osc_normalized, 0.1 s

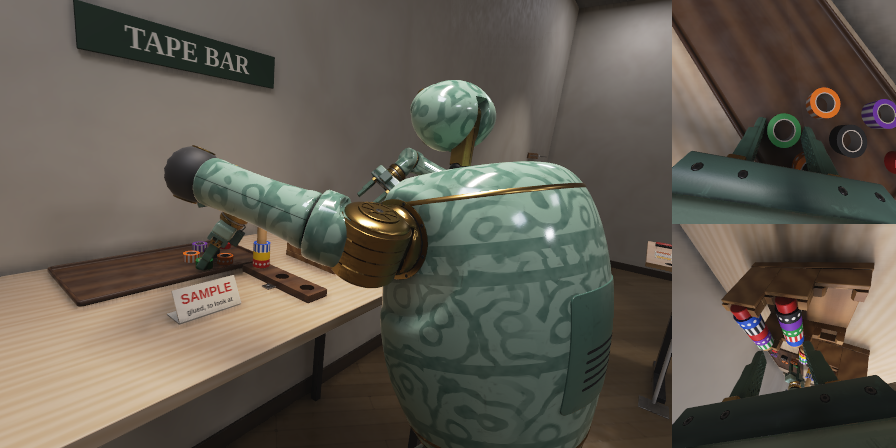R 664 -286 156, 30 67 -68, -83 -17 -53, 52. L 647 284 22, 29 41 -86, 81 -58 -1, 50. Base. Camera -224 604 345, 74 -63 -22, -63 -77 8

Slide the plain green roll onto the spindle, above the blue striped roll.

[0.000, 0.000, 0.000, 0.000, 0.000, 0.000, 0.05, -0.002, 0.001, 0.001, 0.000, 0.000, 0.000, 0.33, 0.000, 0.000, 0.000]
